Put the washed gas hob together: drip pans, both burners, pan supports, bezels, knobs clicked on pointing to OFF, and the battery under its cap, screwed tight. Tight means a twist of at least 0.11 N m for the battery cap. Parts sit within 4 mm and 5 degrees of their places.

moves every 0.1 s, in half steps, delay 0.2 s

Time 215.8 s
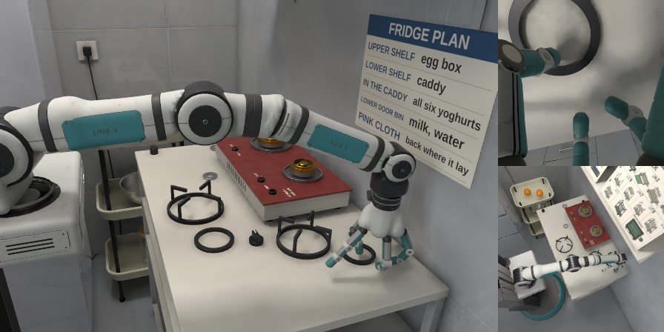C525 R576644446500600500558500418051t500459643i613463629m519525634r483523633l387463629e479551432

Rt500510493m496495499r503496499
Rt500508496m497496499
Rt500507499r501499500
Rt500505500m499499500
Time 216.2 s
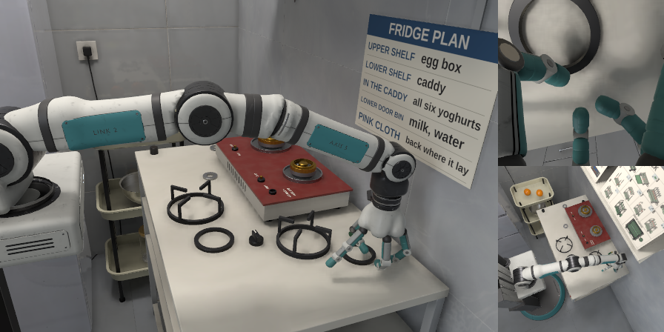C525 R576644446500600500558500418032t500472633i613463629m513518633r487517632l387463629e479551432

Rt500505500
Rt500502499m499499499r501499499
R497496499t500505497i497501502m497496498r503496498l502501502
Rt500501500i499500500m500500501r500500501l500500499
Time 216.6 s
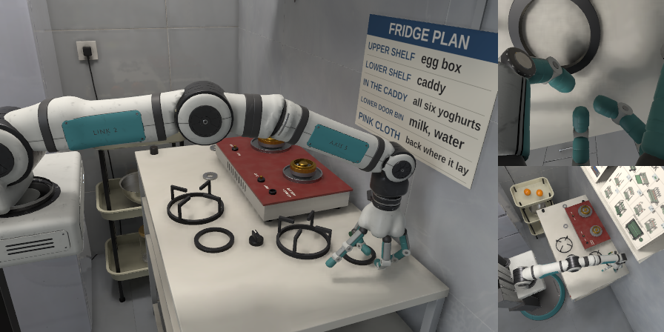C525 R576644446500600500558500418027t500478633i613463629m512517632r488517632l387463629e479551432

Ri501500499m501501501r499501501l500500499
hold
hold
R497496499l499500500
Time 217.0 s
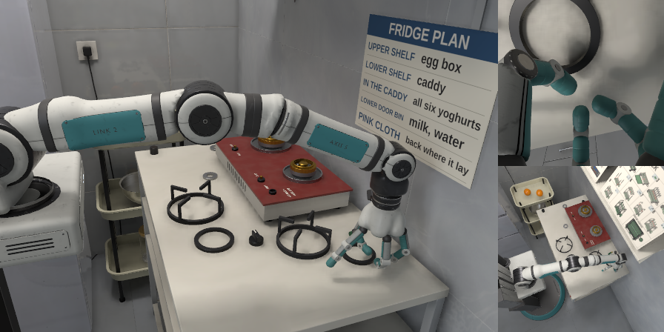C525 R576643446500600500558500418025t500479632i613463629m512517633r488517633l388463629e479551432

Rl500500501
R497494499l500500501
hold
hold
R497496499
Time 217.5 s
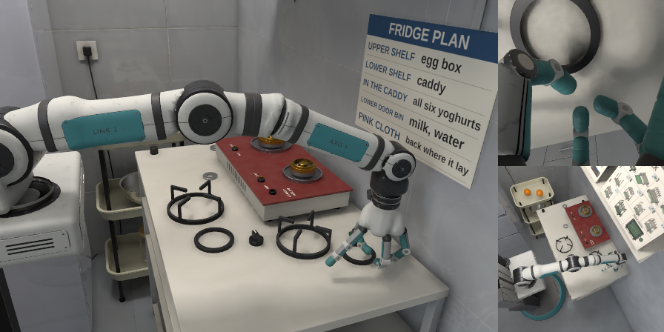C525 R576643446500600500558500418026t500479632i613463629m512517633r487517633l387463629e479551432

Rl499500499
R497494499
R498494501
hold
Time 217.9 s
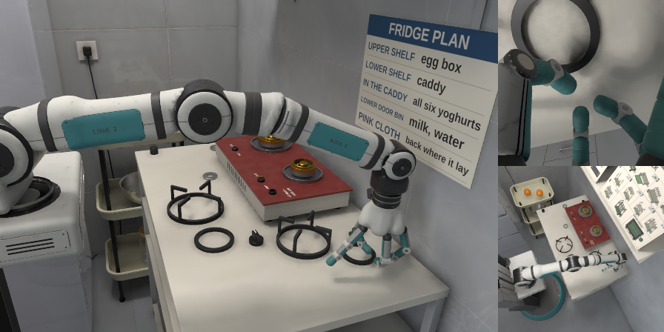C525 R576642446500600500558500418026t500479632i613463629m512517633r487517633l388464630e479550432

R497496502500498500500l498499498
R497496502
R498496501
R498496501l499500499
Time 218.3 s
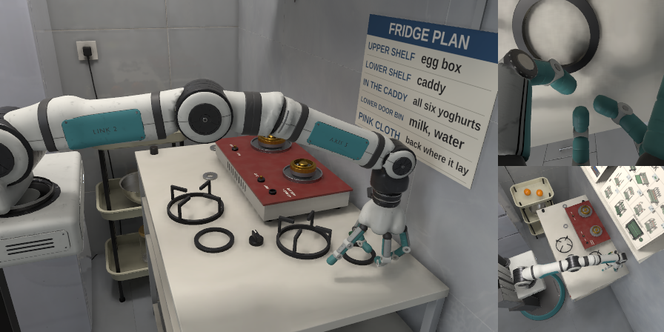C525 R576642446500600500558500419026t500479632i613463629m512517633r487517633l388464630e479550432

R498496504
R498496504500498500500
R498496504
R498496504l498499498
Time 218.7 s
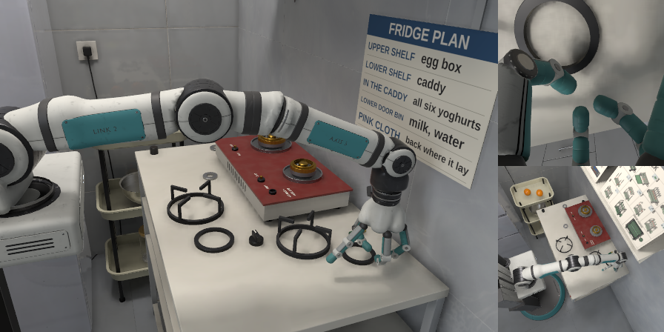C525 R576641447500600500558500419026t500479632i613463629m512517633r487517633l388464630e479551432

R498496504
R497496502500498500500
R497496502l499500499
R498496504
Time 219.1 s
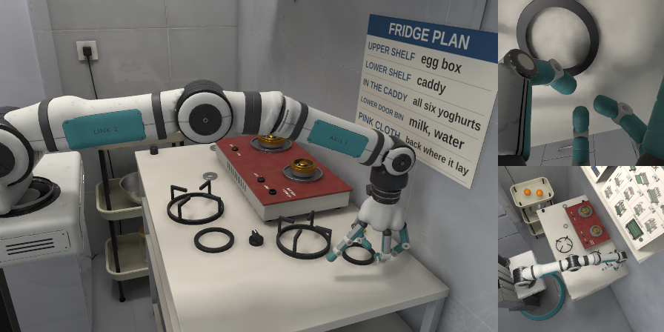C525 R576641448500600500559500419026t500479632i613463629m512517633r487517633l387463629e479551433

R498498504
R497498502500498500500
R497498502
hold
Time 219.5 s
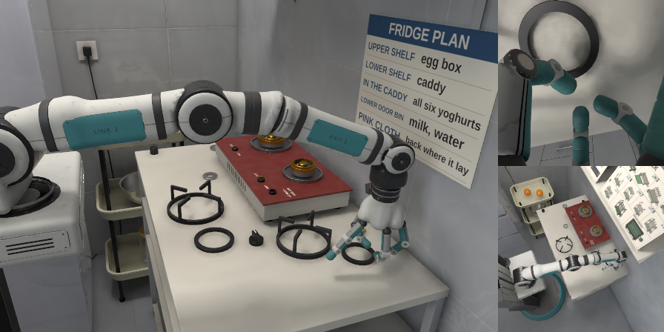C525 R576641449499600500560500420026t500479632i613463629m512517633r487517633l387463629e479551433

R498498501
R498496501
R497496502500498500500
hold
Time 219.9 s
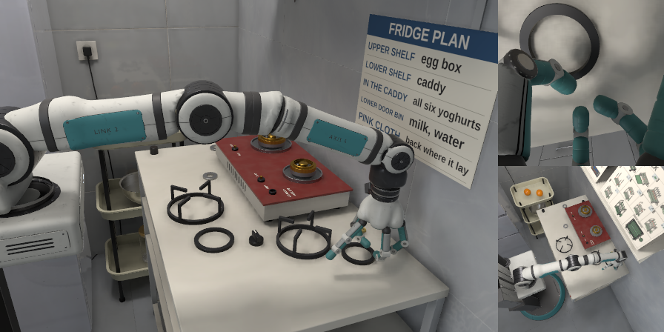C525 R576641450499600500560500420026t500479632i613463629m512517633r487517633l387463629e479552434

R497498502
hold
R498498501
hold
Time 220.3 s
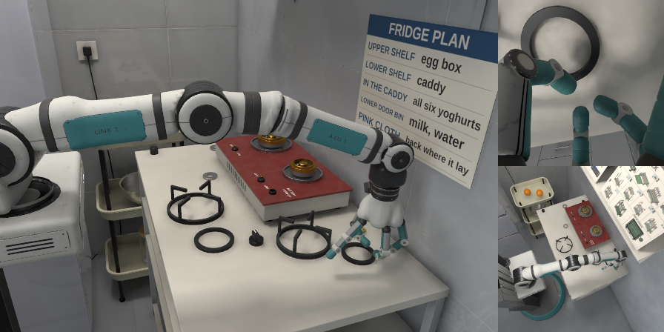C525 R576641451499600500561500421026t500479632i613463629m512517633r487517633l387463629e479552434

hold
R496498500
hold
R498498501
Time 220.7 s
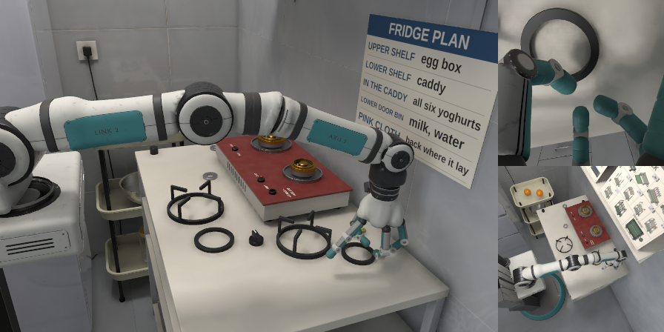C525 R576641451499600500561500421026t500479632i613463629m512517633r487517633l387463629e479552434

hold
R497498499
hold
hold
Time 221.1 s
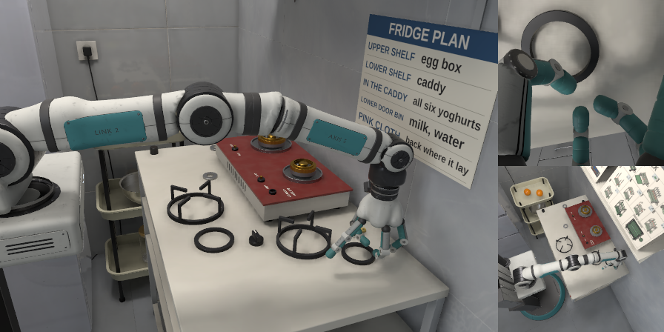C525 R576641451499600500561500421026t500479632i613463629m512517633r487517633l387463629e479552434

R497498499500498500500
hold
hold
R497510499501500497500
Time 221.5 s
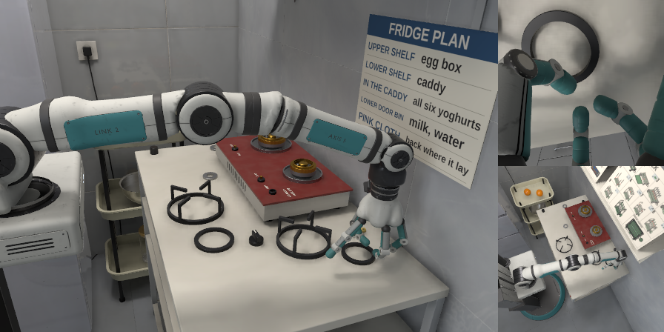C525 R576641451499600500562500421026t500479632i613463629m512517633r487517633l387463629e479552434

R497522499
R497530499
R497534499
R497532499
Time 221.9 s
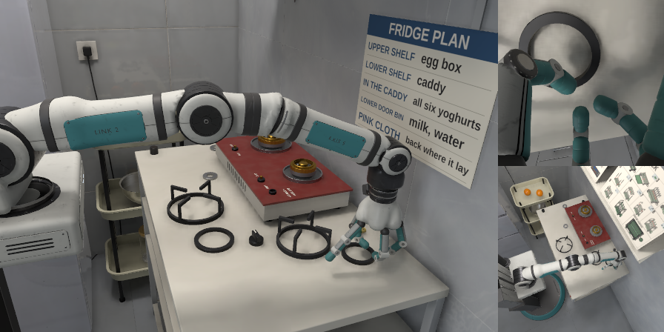C525 R576644451500600500562500421026t500479632i613463629m512517633r487517633l387463629e479554435

R497522499t500502500m499498500r501498500
R497512499t500505500m497496500r503496500
Rm497496500r503496500
Rt500505500m497496500r503496500
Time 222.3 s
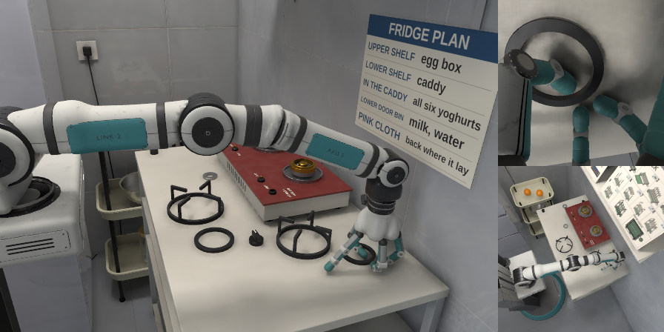C525 R576650451500600500562500421024t500480632i613463629m512516633r488516633l387463629e480558435

R496502498t500505500m497496500r503496500
Rm497496500r503496500
Rt500505500m497496500r503496500
Rt500505500m497496500r503496500
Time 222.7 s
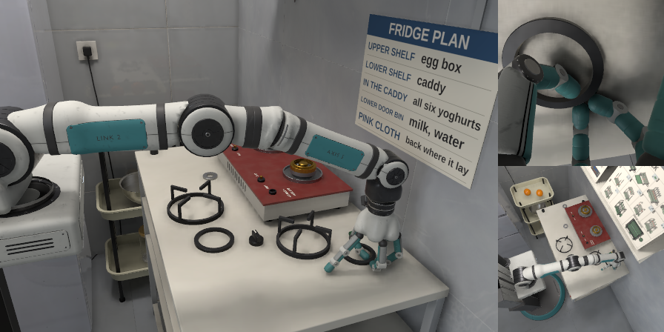C525 R576651451500600500562500421012t500487632i613463629m508511632r491511632l387463629e480558435

Rt500499500m498498500r500501500
Rt500504496i497501502m497496496r503496496l503501502
Rt500509491i494502505m494492492r506492492l506502505
Rt500514488i494502505m492490489r508489489l506502505
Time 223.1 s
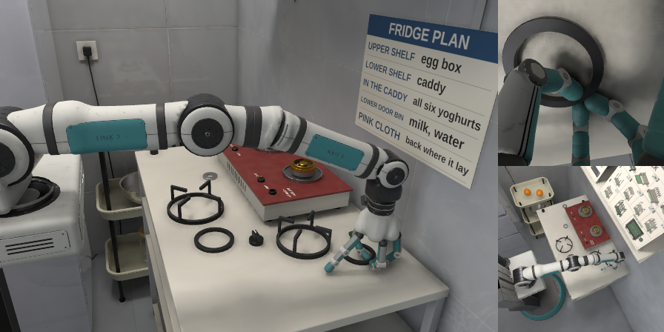C525 R576650451501600500562500421007t500488633i613464629m507509633r493510633l387463629e480558435

Ri494502505r508490490l506502505
Ri494502505l506502505
R497492499t500512490i494502505m493489490l506502505
R497484499t500512491i494502505l506502505
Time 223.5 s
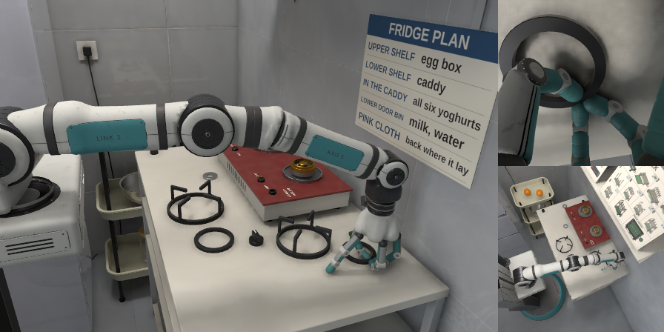C525 R576651451500600500562500421005t500490631i608465633m506509632r493508631l392465633e480558435

R497470499i494502504l506502505
R497460499i493502504l506502504
R496464498i493502504l507502504
R496476498i493502504l506502504
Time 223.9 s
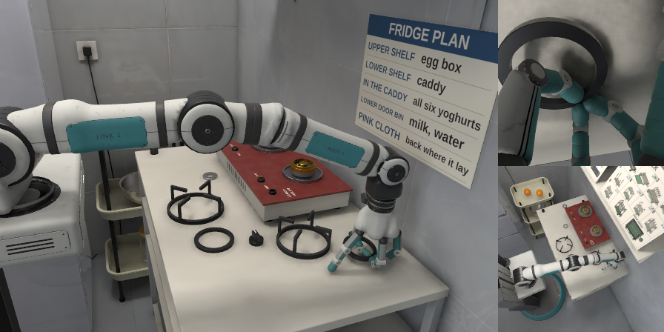C525 R576646452500600500562500421005t500491631i601468639m506509632r493509631l398467638e479554435

R499486498i494502504l506502504
R499494498i494502503l506502503
Ri495501503l503501501
hold
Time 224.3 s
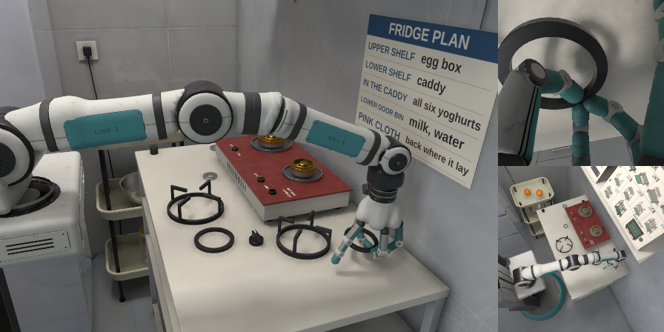C525 R576642451500600500562500421005t500491631i593470643m506509632r493509631l405470643e479552434

R497494499l503500501
R497482499
R497464502
R494436509
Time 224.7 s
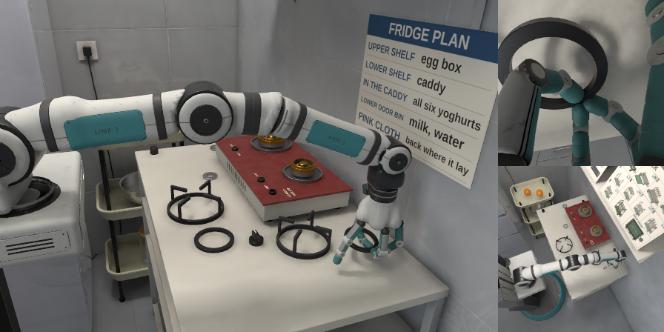C525 R576642451500600500562500421005t500491631i590471645m506509632r493509631l409470644e479551434

R489416521499498498500
R482412539497494495500
R475424558495492496500
R470444576494490494500
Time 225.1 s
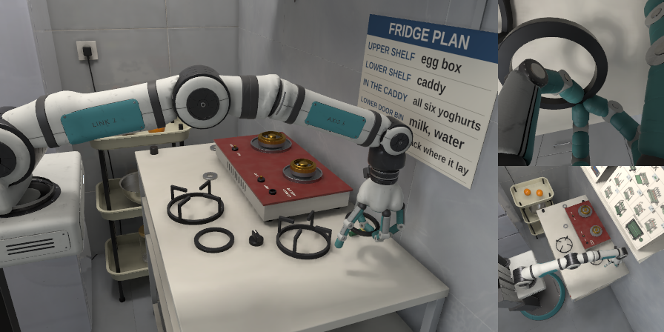C525 R575627455502600499563498422005t500491631i589471645m506509632r493509631l411471645e475539437

R466466590493490493500
R465482595493488493500
R465492595493488493500t500511491m494488489
R465496595493488493500
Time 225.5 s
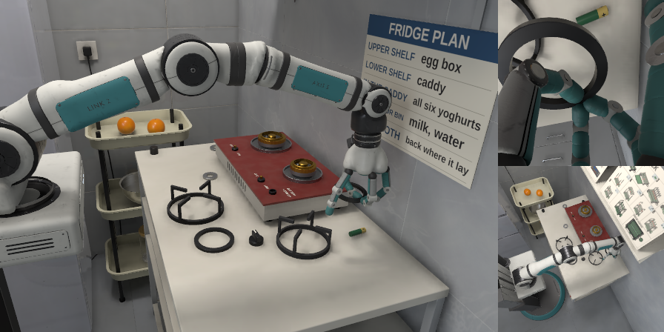C525 R569617473507600495568491428005t500491631i589471645m506509632r493509631l411471645e469530447

R463498596495488492500
R463500596495488492500
R463498596493488493500
R465498595493488493500
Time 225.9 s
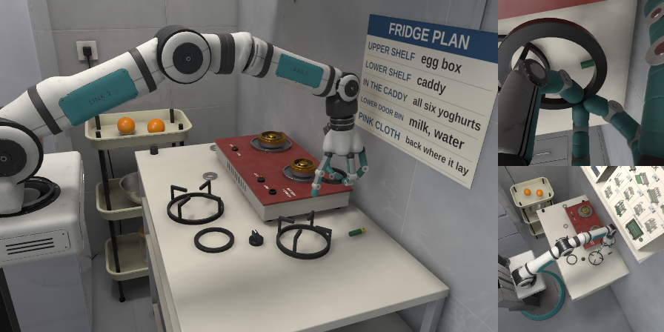C525 R562616495514599490574483435005t500491631i589471645m506509632r493509631l411471645e464529458

R464500593493488493500
R466502592491488494500
R469506586491488494500
R476512560495492496500
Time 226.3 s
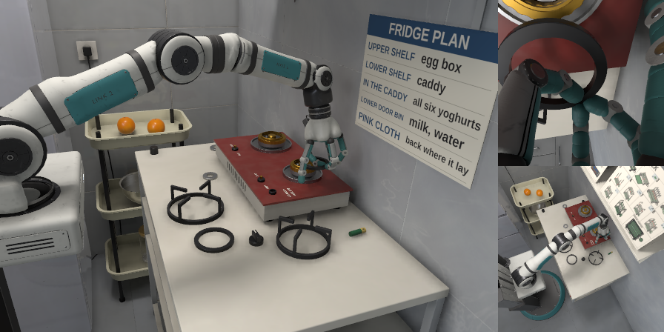C525 R555617517520597485579475444005t500491631i589471645m506509632r493509631l411471645e460536470

R485512533498496497500
R493506511
hold
hold
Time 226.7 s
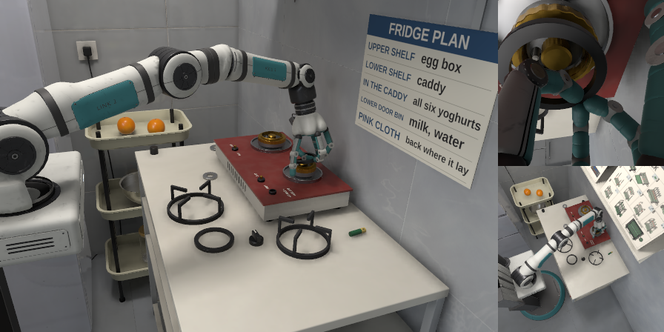C525 R551619529524595482581470449005t500491631i589471645m506509632r493509631l411471645e458544475

R498496497
hold
R498496497
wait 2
R500500496
R500504496
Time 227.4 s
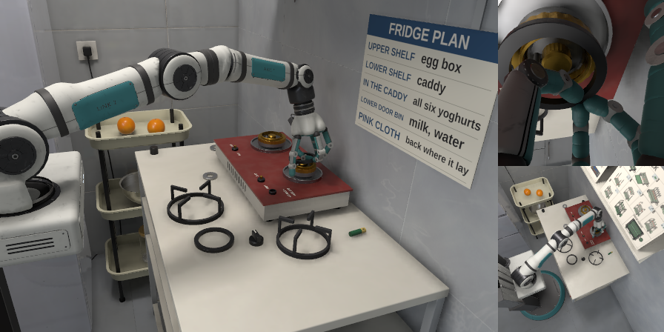C525 R551619530524595483581470449005t500491631i589471645m506509632r493509631l411471645e458543475

R500508496
R500508496
R500506493502500499500
R502504492
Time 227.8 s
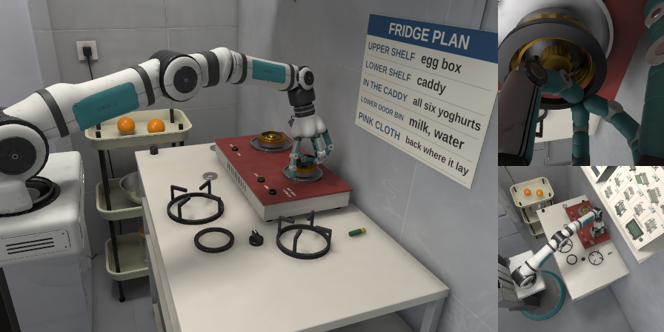C525 R551621529524595483581470449005t500491631i589471645m506509632r493509631l411471645e459545475

Rt500511492m494487488
hold
hold
Rt500505496m497493494r504495496
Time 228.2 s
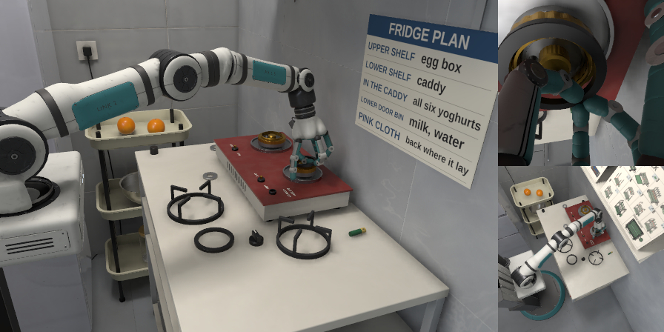C525 R552622529524596483581470449005t500491631i589471645m506509632r494509631l411471645e459544475

R500498496t500500499m499500500r500499500
Rt500499500m500501500r499500500
Rm500501500r499501500
Rt500499499m501501499
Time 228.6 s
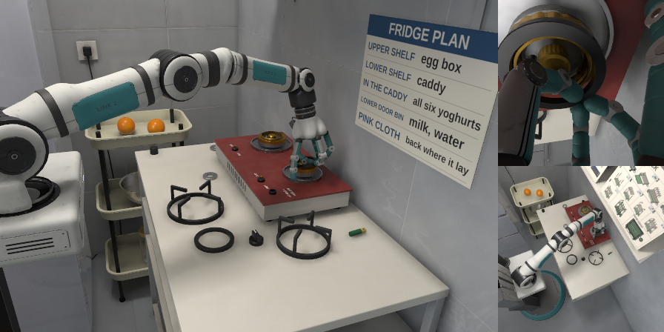C525 R552622529524596483581471449007t500489632i589471645m507509632r493509632l411471645e459544475

Rr500501499
Rt500494500i502500499m503504499r497504499l498500499
R499498498t500496501i508498496m502502500r499503500l492498496
R499486498t500492502i511496493m503504501r497505501l489497494
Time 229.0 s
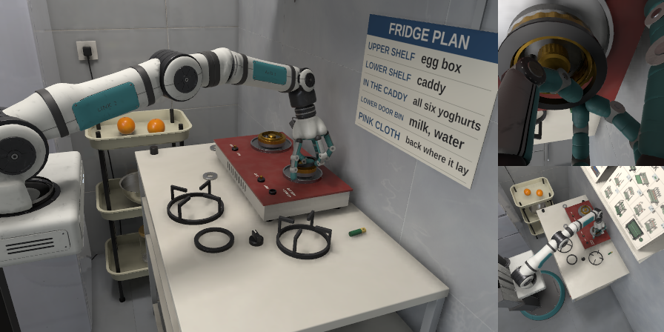C525 R552622529524596483581471449010t500488630i589471645m508511632r492511631l411471645e459544475

R497476495t500490502i513496492m504505501r497505501l487496492
R494474483500500500500t500493502i512496492m503504501r497504501l487496491
R490480466501500502500t500498500i512496491l489496492
R486486440502500503500t500501500i509497493l491497493
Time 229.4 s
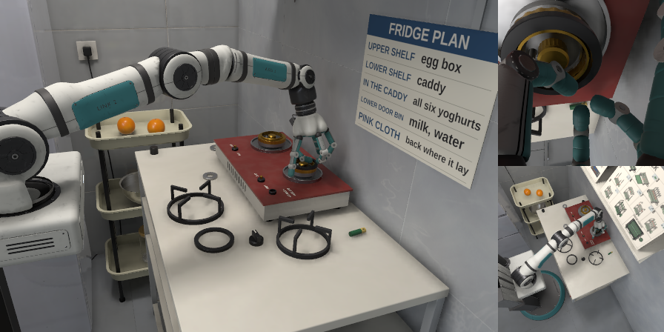C525 R551618527524596483581471449025t500478632i603467637m511516632r489516632l398467637e458540474

R481488420504502502500l494498495
R478490405505502504500i503499497
R475494400503502505500
R475498396503502505500l499500499
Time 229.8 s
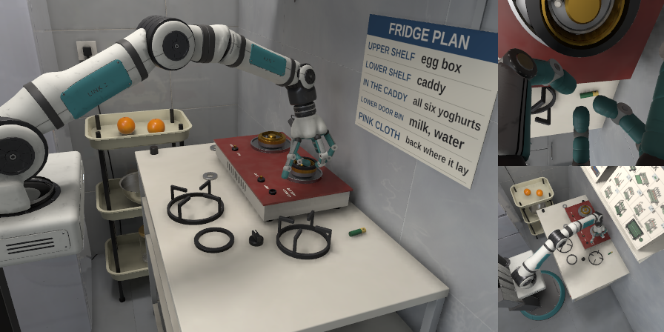C525 R548616512522596486581474447026t500479632i611464631m512517633r488517633l389464630e455521464

R475496396504502507500
R475496396504504507500l499500499
R476498397503504505500
R476498397501502506500
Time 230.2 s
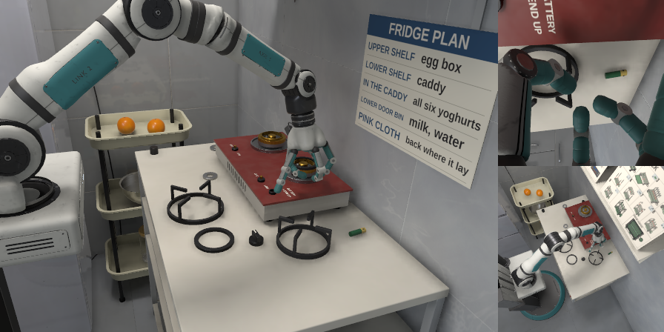C525 R542616489518598489581479445026t500479632i612464630m512517633r488517633l388464630e451507452

R476498397501502506500
R476498397503502505500
R476498397503502505500
R475498396503502505500
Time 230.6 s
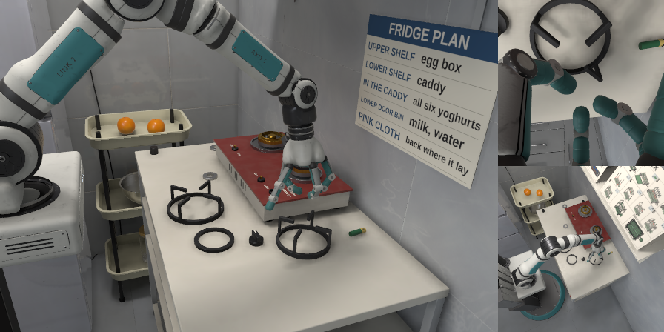C525 R536616466514599491581483444026t500479632i612463630m512517633r488517633l387463629e447498441

R477498396503502505500
R477498396503504505500
R476498397503504505500
R476498397503502508500
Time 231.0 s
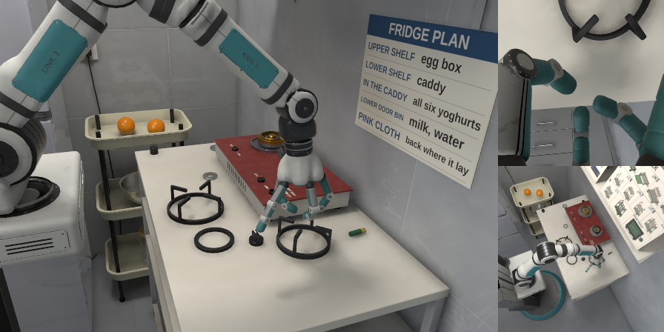C525 R531616444511599493580488442026t500479632i612463630m512517633r488517633l387463629e444493430

R476498397501502506500
R476502397503502505500
R474506398503502505500
R475512400503502505500
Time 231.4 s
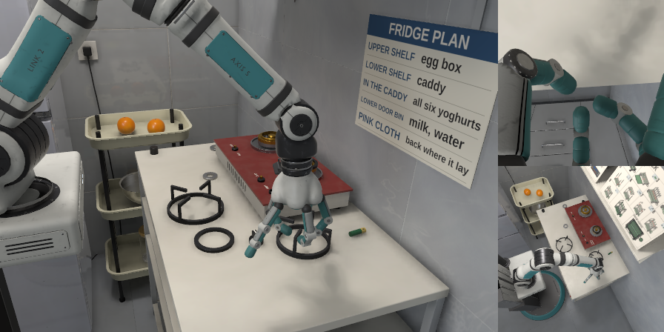C525 R525616421506600496580493440026t500479632i612463630m512517633r488517633l387463629e441490421

R478518401503502505500
R478532405501502506500
R478546412500502504500
R481562429502502503500
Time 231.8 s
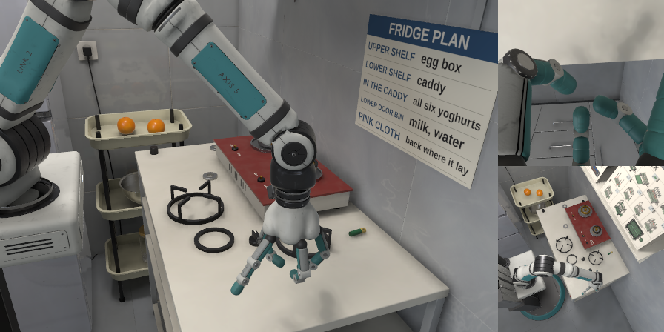C525 R520621399502600499579498439026t500479632i612463630m512517633r488517633l387464629e442492412

R486574447
R493564469
R495544489
R496522498
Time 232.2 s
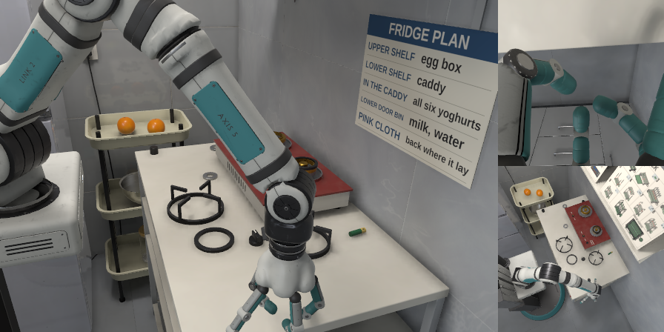C525 R517636387500600501579500438026t500479632i612463630m512517633r488517633l387464629e450498404

hold
hold
R498498501
hold
hold
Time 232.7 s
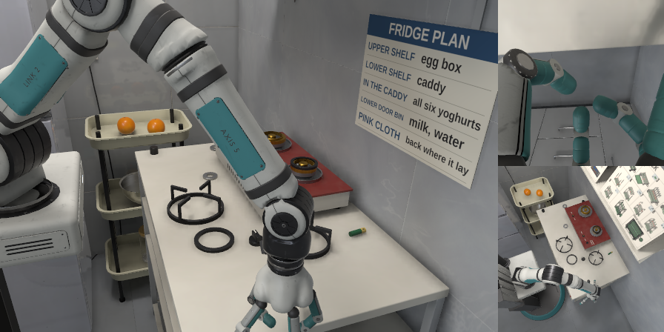C525 R516639387500600500578500438026t500479632i612463630m512517633r488517633l387463629e451500404

R498498501
R498500504
hold
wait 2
B500502500
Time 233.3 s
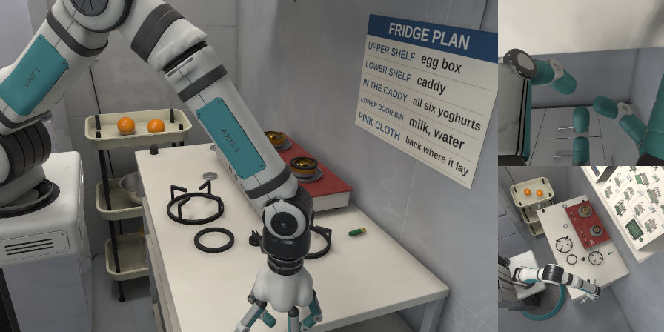C525 R516639387500600500579500438026t500479632i612463630m512517633r488517633l387463629e451500404

B500508500
B500519500
B500530500
B500540500
B500549501
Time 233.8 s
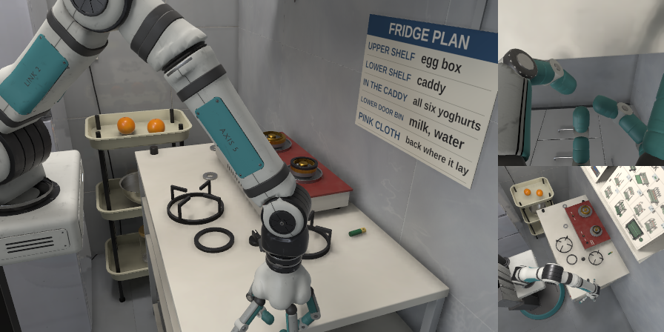C525 R515639392500600500578500438026t500479632i612463630m512517633r488517633l387464629e448500411

B501555501
B501560500
B500563500
B500564500
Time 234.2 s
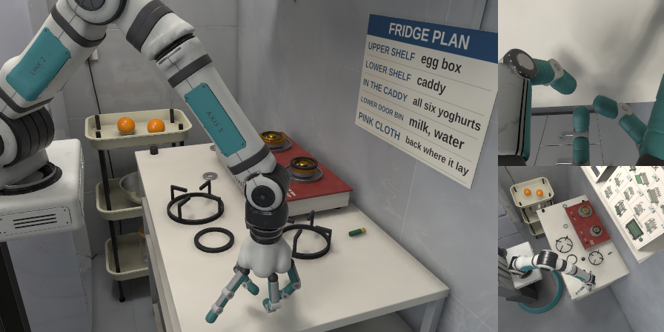C525 R507639414500600500579500438026t500479632i612463630m512517633r488517633l387463629e441500434

B500563501
B500561501
B500557500
B500550500
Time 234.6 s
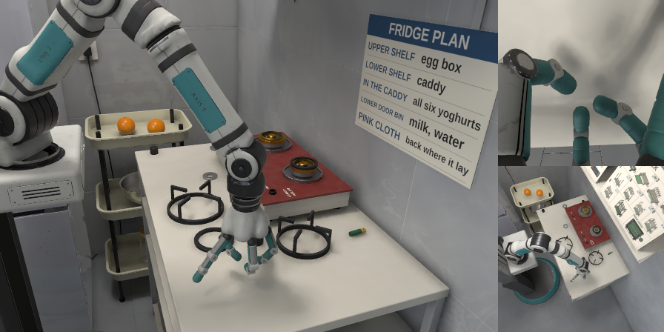C525 R498639441500600500579500438026t500479632i612463630m512517633r488517633l387463629e431500461

B500542500
B500533500
B501523500
B500511500
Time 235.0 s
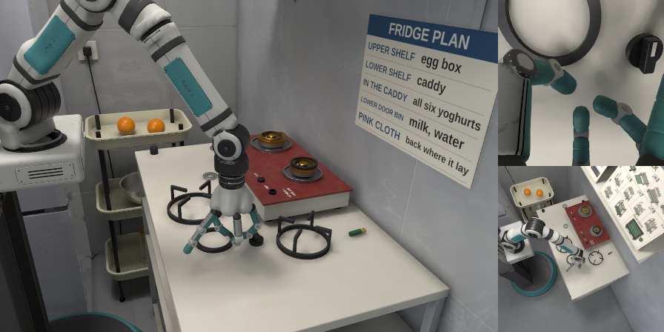C525 R491639462501600500579499438026t500479632i612463630m512517633r488517633l387463629e425500479

hold
hold
R499498498
hold
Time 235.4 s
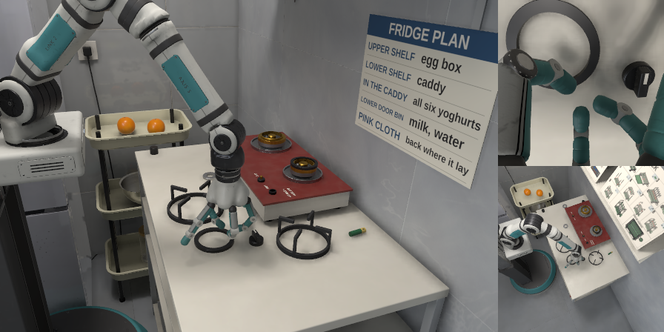C525 R489639465500600500579500438026t500479632i612463630m512517633r488517633l387463629e424500482

hold
hold
hold
hold
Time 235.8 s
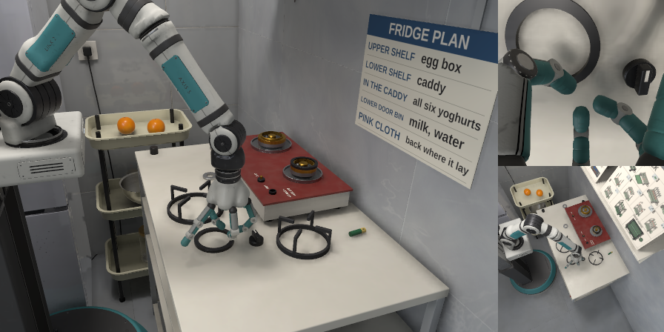C525 R489639465500600500579500438026t500479632i612463630m512517633r488517633l387463629e424500482

R499510494
R498524489
R499538491
R498544497500500500500
